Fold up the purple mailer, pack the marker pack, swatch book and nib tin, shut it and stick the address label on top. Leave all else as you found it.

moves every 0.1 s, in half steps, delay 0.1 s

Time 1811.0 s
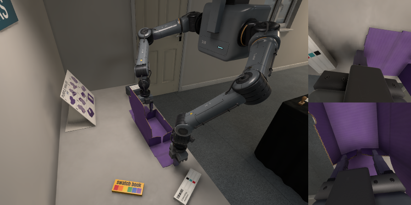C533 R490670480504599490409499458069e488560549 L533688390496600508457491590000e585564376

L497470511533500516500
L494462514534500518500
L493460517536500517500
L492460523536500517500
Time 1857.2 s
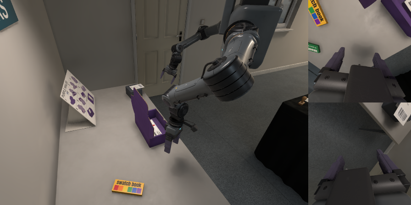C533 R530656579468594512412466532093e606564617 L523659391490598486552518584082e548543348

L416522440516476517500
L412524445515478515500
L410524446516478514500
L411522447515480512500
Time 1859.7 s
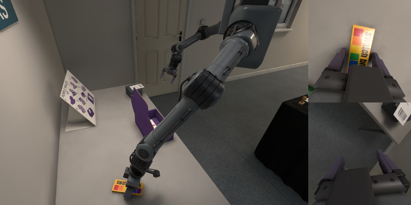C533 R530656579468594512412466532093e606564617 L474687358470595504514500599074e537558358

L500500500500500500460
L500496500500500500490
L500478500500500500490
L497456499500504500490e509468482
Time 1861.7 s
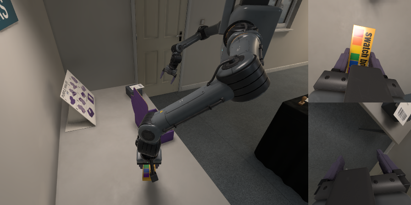C533 R530656579468594512412466532093e606564617 L498658366500595531600500498055e555541344

L542500516501556497500
L541498517500556500500
L541498514500556500500
L541498512500556500500
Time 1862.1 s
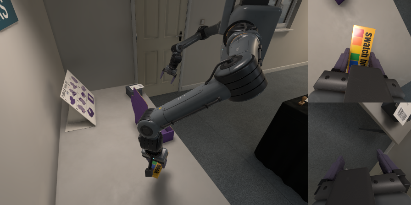C533 R530656579468594512412466532093e606564617 L508658370514595528590500456055e554541345

L540498515500556500500
L540498515500556500500
L540498515500556500500
L542498516501556497500
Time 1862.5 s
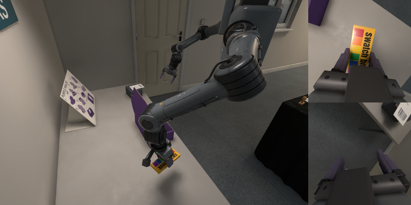C533 R530656579468594512412466532093e606564617 L517658373524595519562500422055e554542345

L542498516501556497500
L540498515500556500500
L542498516500556500500
L544498515500556500500
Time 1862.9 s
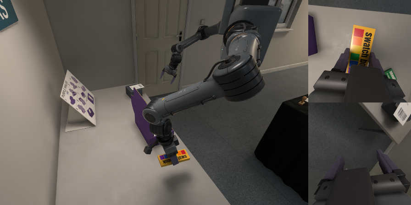C533 R530656579468594512412466532093e606564617 L525657376530595509528500404055e553542345

L544498515500556500500
L545498517502554499500
L546498519501554497500
L545498521500556500500
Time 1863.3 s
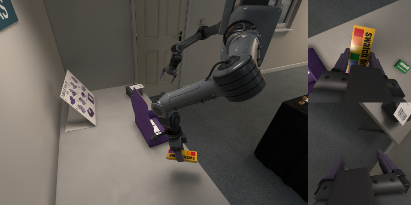C533 R530656579468594512412466532093e606564617 L536657380530595494480500402055e553542345

L546498528500556500500e481504508
L545498533500556500500e470504516
L531498545500556500500e453512527
L521498557500556500500
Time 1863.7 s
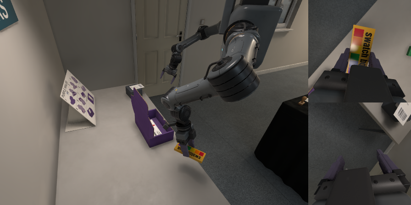C533 R530656579468594512412466532093e606564617 L546657386525595482440500420055e550543347

L502498569500554500500
L479500577500550500500
L455500582499534498500e405518589
L441500585499516498500e414508593
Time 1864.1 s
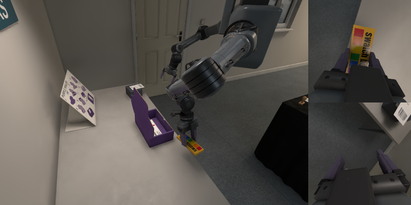C533 R530656579468594512412466532093e606564616 L547656401515595473413500451055e533548360

L432498586500506500500e430502587
L430498587e444502582
L432500586e449494583
L432500586e451482591
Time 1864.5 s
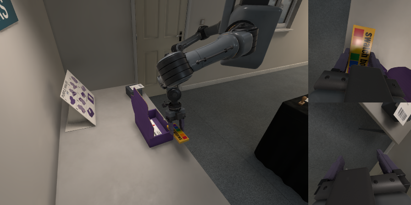C533 R530656579468594512412466532093e606564616 L533656420513595472409500458055e516550380

L431498584e457478595
L431500584e468488589
L432506581e478498582
L435512578
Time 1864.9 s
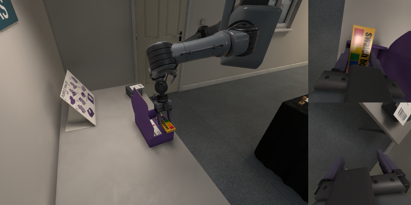C533 R530656579468594512412466532093e606564617 L518656439514595472409500458055e507547400

L446520565
L457526548
L476518524501500502500
hold
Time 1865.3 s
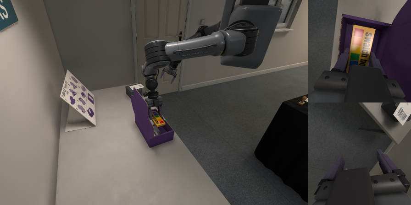C533 R530656579468594512412466532093e606564616 L505661453514595472409501458055e505550416

hold
hold
hold
hold
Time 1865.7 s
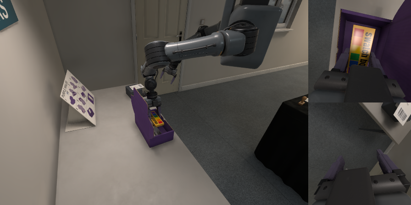C533 R530656579468594512412466532093e606564617 L505661454513595472409500458055e505550417

L493506508
L485512515
L489510513
hold
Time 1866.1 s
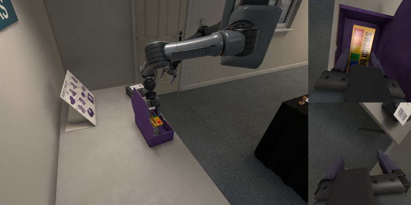C533 R530656579468594512412466532093e606564617 L503663456513595472409500458055e505551419

hold
hold
hold
hold
L500518500
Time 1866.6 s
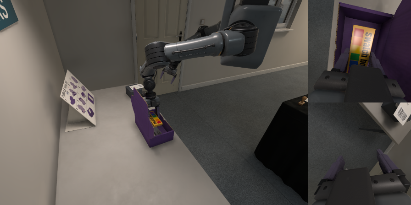C533 R530656579468594512412466532093e606564617 L502663456513595472409500458055e505552420

L501538497
L504550498
L501554502
L500552500
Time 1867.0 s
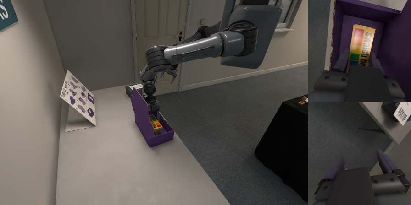C533 R530656579468594512412466532093e606564617 L503672456513595472409500458055e506556422

L500544500
L500532500
L500524500500500500517
L500512500
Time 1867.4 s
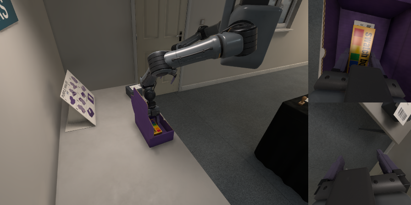C533 R530656579468594512412466532093e606564616 L503681456513595472409500458055e508563425

hold
L498500501
hold
hold
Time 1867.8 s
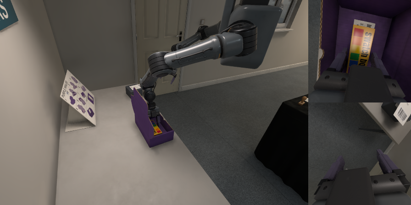C533 R530656579468594512412466532093e606564617 L503682456513595472409500458072e508564426

L502496499
L500478500
L498458501500500500505
L498436501
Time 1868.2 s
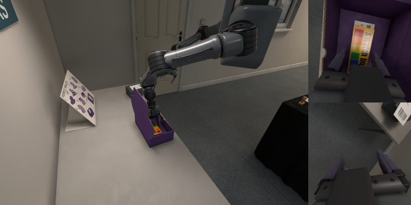C533 R530656579468594512412466532093e606564617 L503679456513595472409500458077e508562425

L503422496500498500500
L509414486499490503500
L519418472498482508500
L540448447497476511500e501464434
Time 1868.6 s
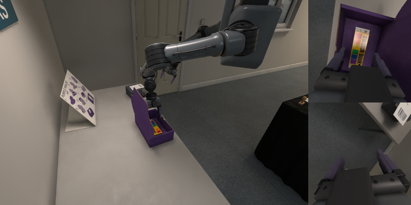C533 R530656579468594512412466532093e606564617 L504661454512595473412498453077e505552418

L558482426495472512500
L567500417496470514500
L566502415497466515500
L566502415497462515500
